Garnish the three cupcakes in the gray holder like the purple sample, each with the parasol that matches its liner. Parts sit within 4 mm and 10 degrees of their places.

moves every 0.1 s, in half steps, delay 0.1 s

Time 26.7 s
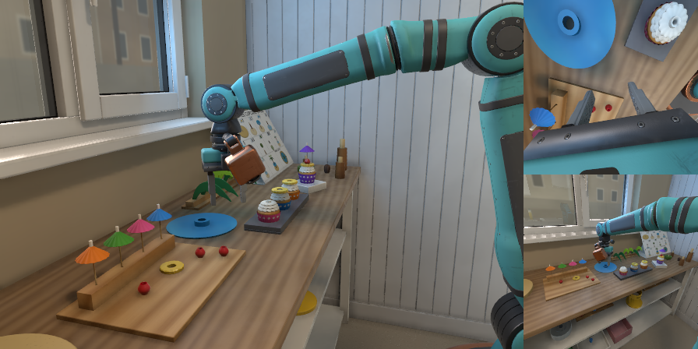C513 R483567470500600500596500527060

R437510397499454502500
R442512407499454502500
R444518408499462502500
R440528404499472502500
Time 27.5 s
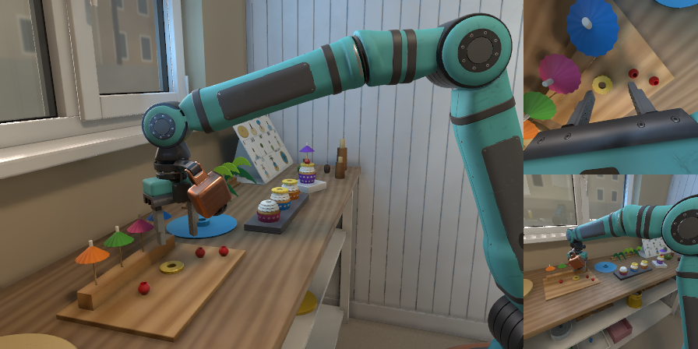C513 R460576435501600500577499564060

R496520491
hold
hold
hold
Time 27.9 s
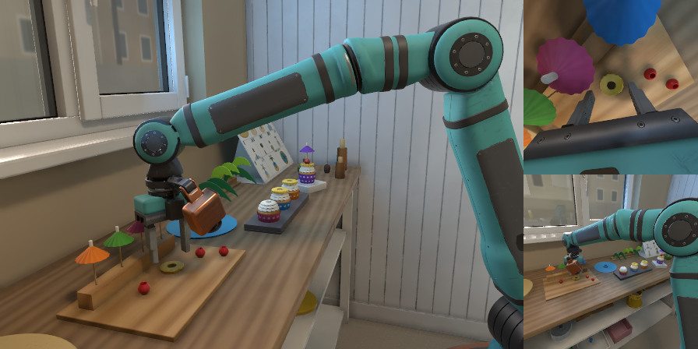C513 R458582432500600500573500568060

hold
hold
hold
R503496502
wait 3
R503512499500500500497
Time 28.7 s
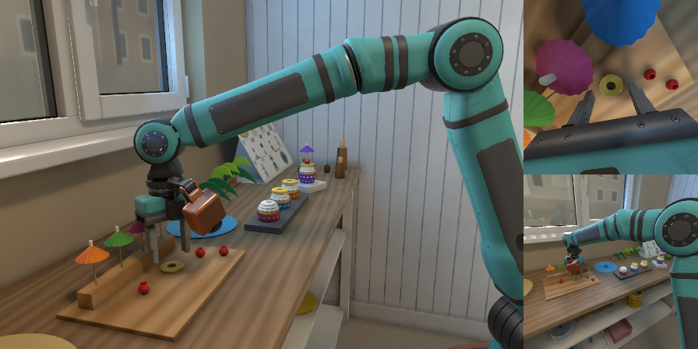C513 R458582432500600500574500568060

R503526499
R503534499500500500497
R502528501
R503516502
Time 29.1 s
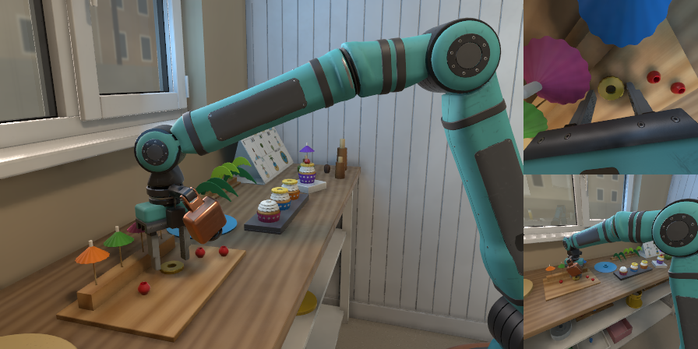C513 R458587432500600500574500568055

hold
hold
R503496499500500500497
hold
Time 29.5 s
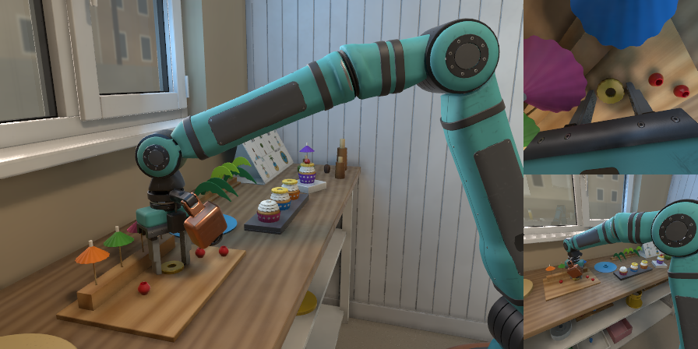C513 R458588432500600500574500568052

R503498499500500500497
hold
R502498501500500500497
R502496501
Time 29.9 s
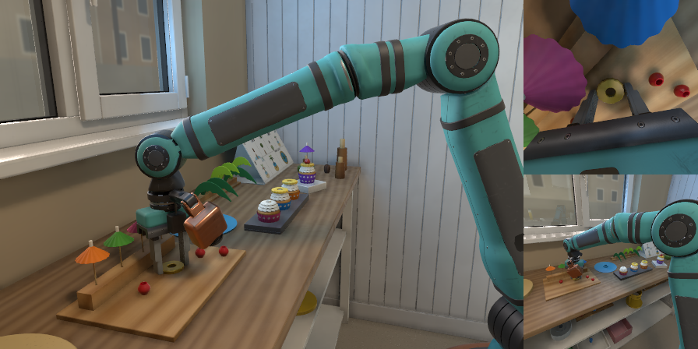C513 R458589432500600500574500568046

R502496501500500500497
hold
hold
hold
R511474512499502502500
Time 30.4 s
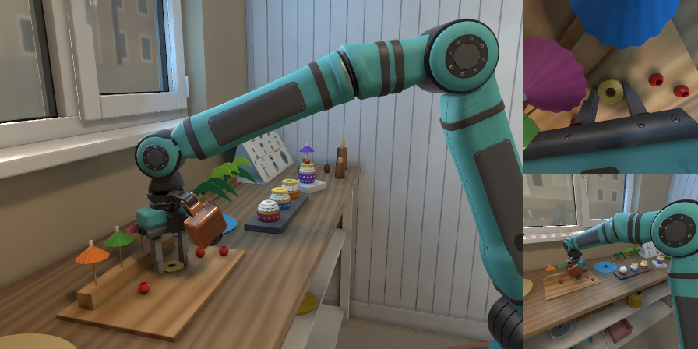C513 R458589432501600500574500568044

R525452525499504502497
R545432552500506500496
R563432572500508500508
R576436590500514500500
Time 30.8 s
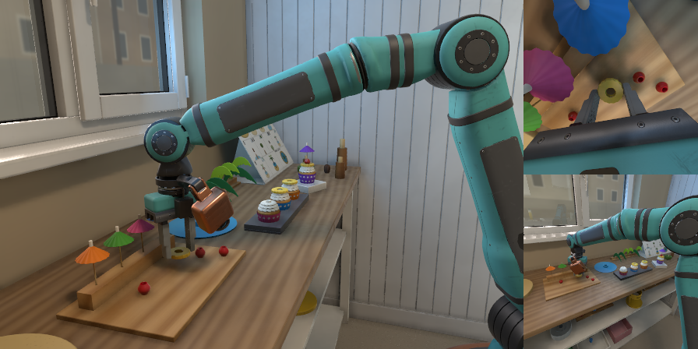C513 R463581437500600499575500566043

R583442597502520501500
R585446598503520499500
R585450598501520498500
R586454601501518498500
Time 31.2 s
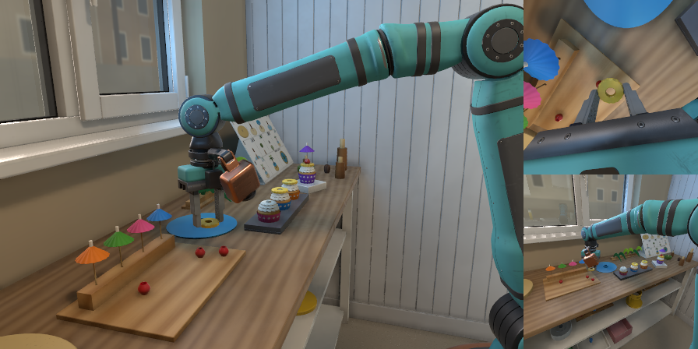C513 R479570456500600500582500557044

R587458602500518500500
R587462602500520500500
R589466603500522500500
R588476604503518499500
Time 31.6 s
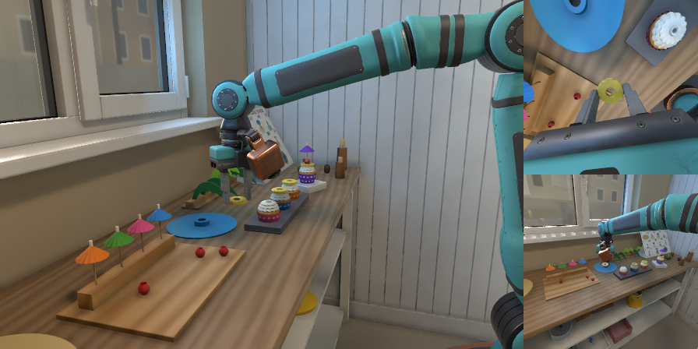C513 R494564474500600499589501546044

R588486604503512499500
R579500592503508499500
R566510576501508498500
R544514551501506498500
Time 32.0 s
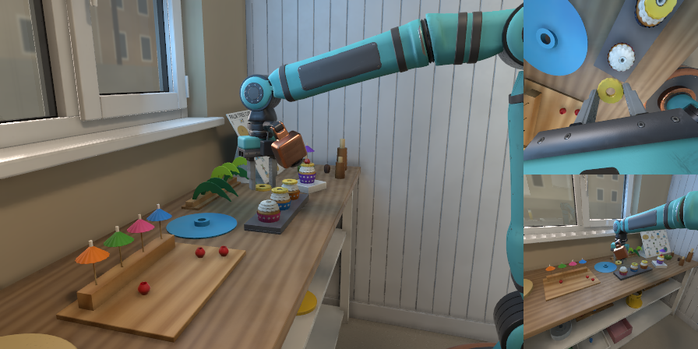C513 R506563489500600499591501541044

R526510530
R511504512
R505502503
hold
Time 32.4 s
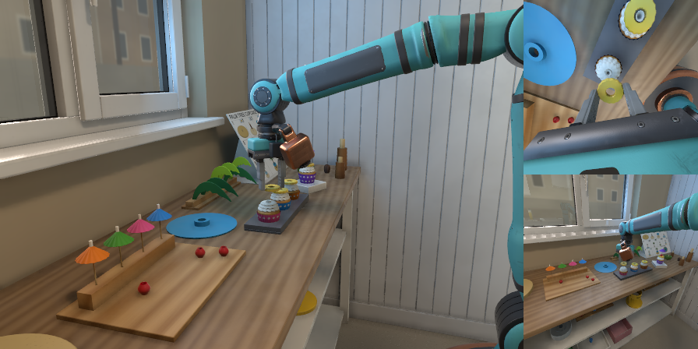C513 R511565494500600500592500539044

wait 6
R501498498
hold
hold
R496506514
R490516527
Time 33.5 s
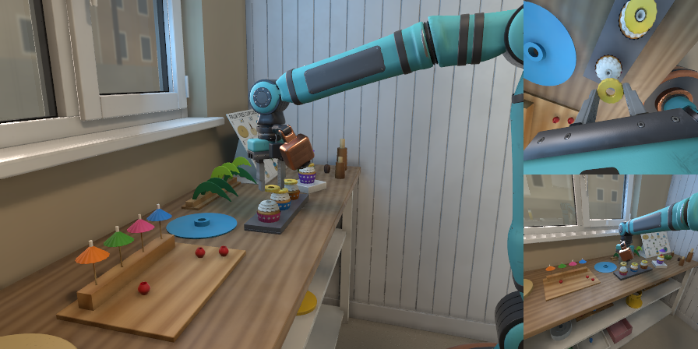C513 R510565494500600500592500539044

R490526531
R493528522
R498528511
R500528504
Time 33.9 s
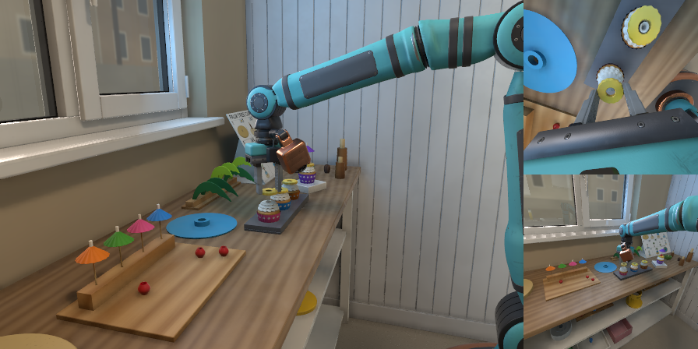C513 R509570499500600500592500539044

R502526501
R503518499
R503508499
R501502498
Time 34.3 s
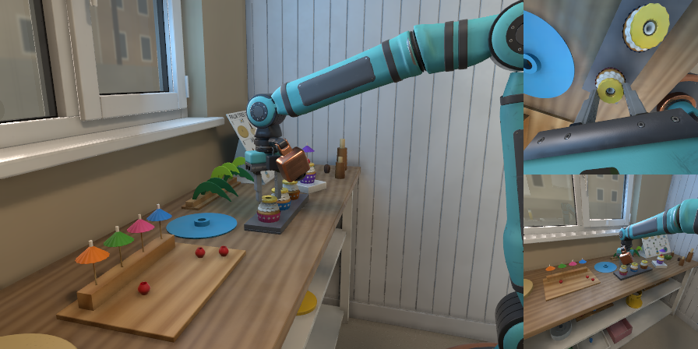C513 R509574499500600500592500539044

hold
hold
hold
R502498501500502500516
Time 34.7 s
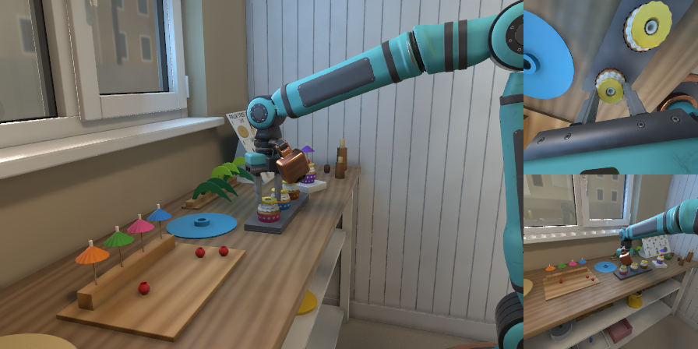C513 R508575499500600500592500539044

hold
hold
hold
R502494497
R497476489500504500500
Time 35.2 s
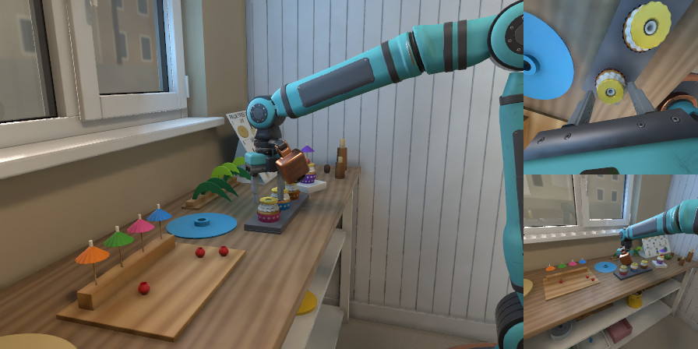C513 R508575499500600500592500538060

R490460475500510500497
R479462451499518502500
R468478430499526502497
R462500417500534500500
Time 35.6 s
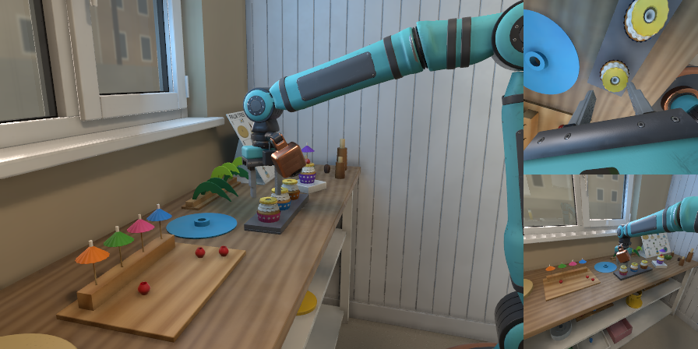C513 R506569494500600500595500532053

R460510414500540500497
R456520404500544500500
R452524395499544502497
R452526395499544502500
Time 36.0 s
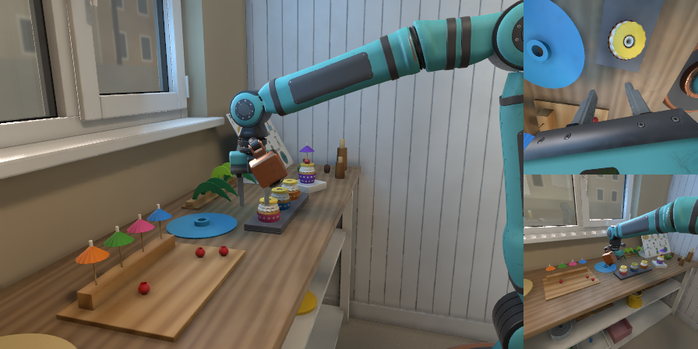C513 R498572478500600500600500508047

R455526401499544502497
R457526407499540502500
R457528407500532500497
R459526411500524500500
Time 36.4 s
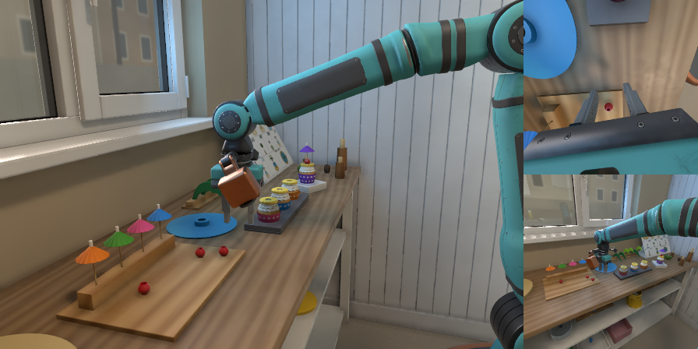C513 R490577461500600500598500482041

R464524421499518502497
R476516445497514501500
R487508468497508501497
hold
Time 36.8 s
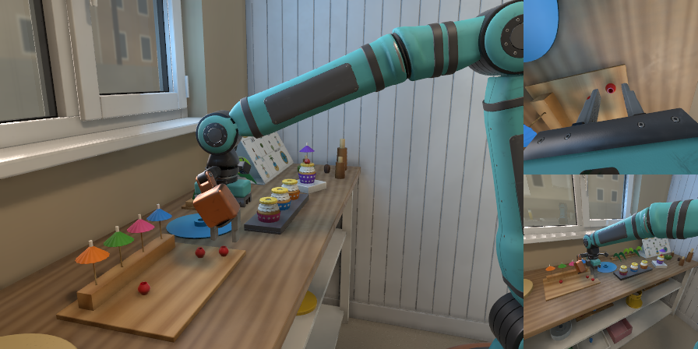C513 R484581448500600500596500471035

R500498496
hold
hold
R502514501500500500497
R502528501500500500496
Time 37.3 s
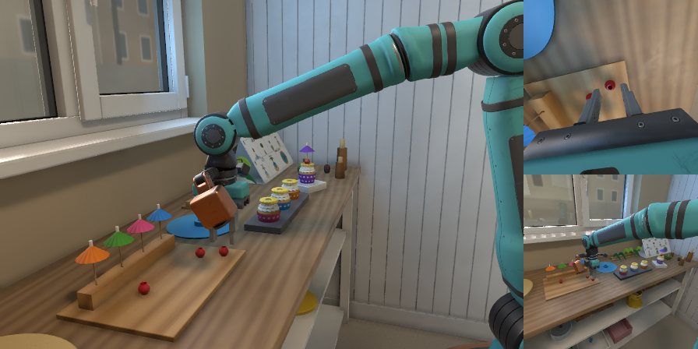C513 R483581447500600500596500470036

R502536501500500500497
R503530499
R503516499
R503506499
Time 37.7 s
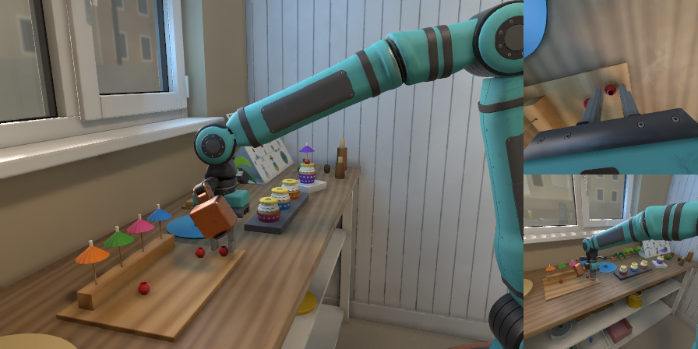C513 R483587447501600500596499470030

hold
R502498501499500502497
R502496501499500502496
R502496501500500500497
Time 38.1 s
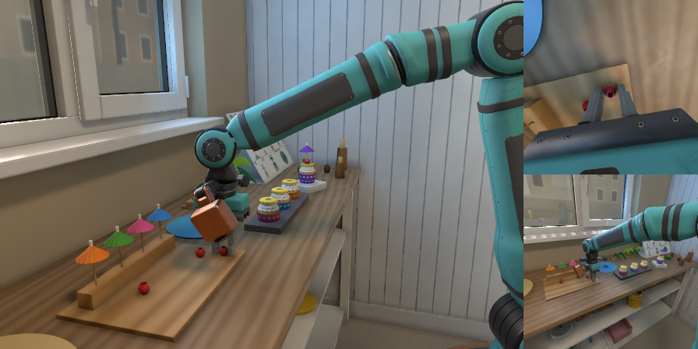C513 R483588447500600500596500470027

hold
R503498499502500501497
hold
R503496499500500500497
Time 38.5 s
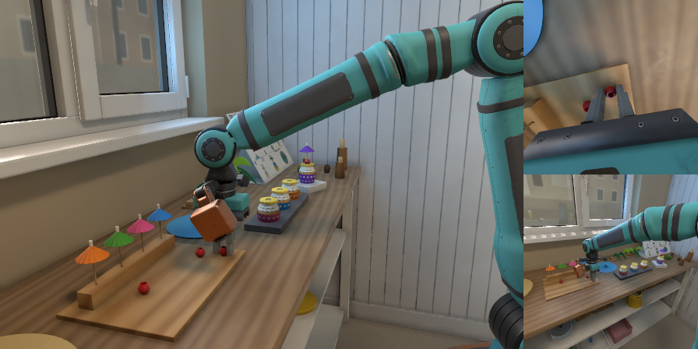C513 R483588447500600500596500470021

hold
R502498501
hold
hold
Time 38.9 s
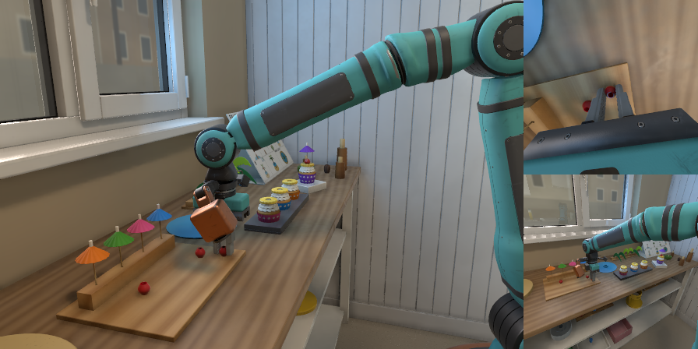C513 R483588447500600500596500470019

hold
R509476515
R517456534
R530440568
R542440595
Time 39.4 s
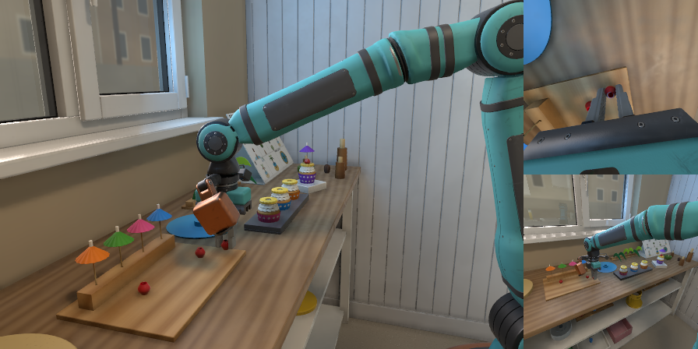C513 R485584450500600500596500470019

R549446613
R552452620
R553458623
R553460623
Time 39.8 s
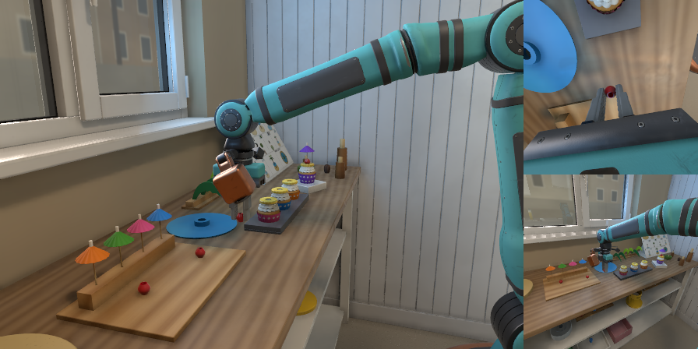C513 R493575469500600499596500470019

R555460624
R555462624
R554464625
R554468625
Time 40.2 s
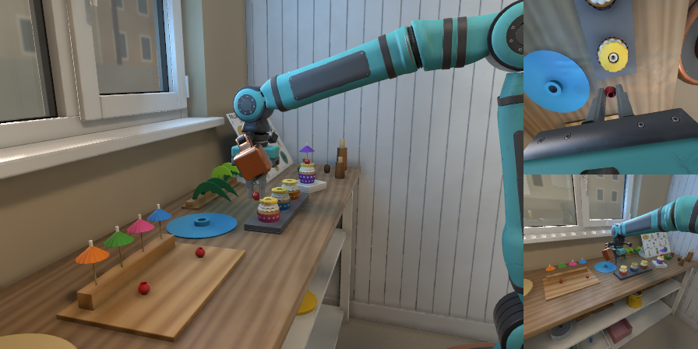C513 R502568491500600499596500470019

R555470627
R555474627
R554478628
R554484628
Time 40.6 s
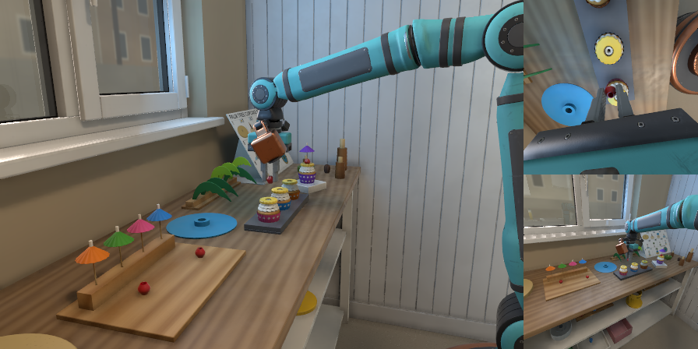C513 R512563515500600499596500470019

R554490628
R555498624
R549506611
R541514594
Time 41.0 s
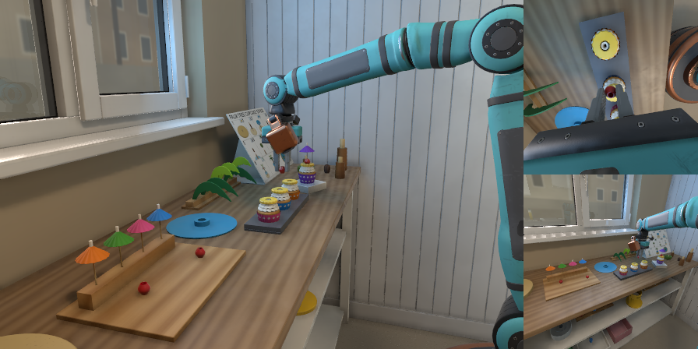C513 R521562537500600499596500470019

R528514565
R516510538502500501500
R508504514
hold
